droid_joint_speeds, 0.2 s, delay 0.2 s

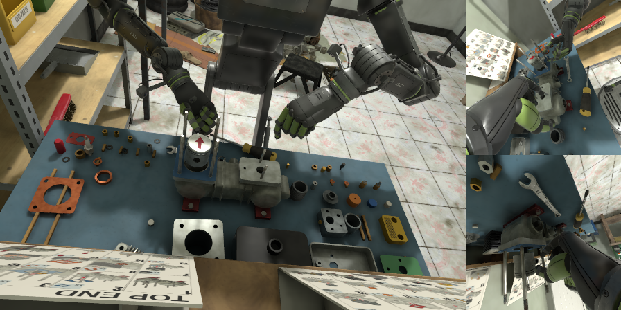R joints -21 50 -27 131 9 -17 -118, 370 -145 140, 95 29 13, -8 61 -79, 9, tips 15 29 124, 15 64 125, 7 43 74, -10 42 64, -21 39 59. L joints 40 40 -46 123 67 -77 -8, 371 73 182, 0 0 -100, -31 95 0, 39, tips 15 -10 124, 15 -84 125, 7 -43 74, -10 -40 66, -21 -39 60. Torso joints 458. Base. Camera 892 -154 662, -66 13 -74, -1 98 18

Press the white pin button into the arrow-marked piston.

[-0.18, -0.23, 0.16, -0.03, -0.20, 0.10, -0.03, 1.00, 0.000, 0.009, 0.000, 0.000, -0.007, 0.001, 0.000, 0.000, 0.000, 0.000, 0.000, 0.000, 0.000, 0.000, 0.000, 0.00, 0.00, 0.00, 0.00, 0.00, 0.00, 0.00, 0.59, 0.000, 0.000, 0.000, 0.000, 0.000, 0.000, 0.000, 0.000, 0.000, 0.000, 0.000, 0.000, 0.000, 0.000, 0.000, 0.000, 0.000, 0.000, 0.00]
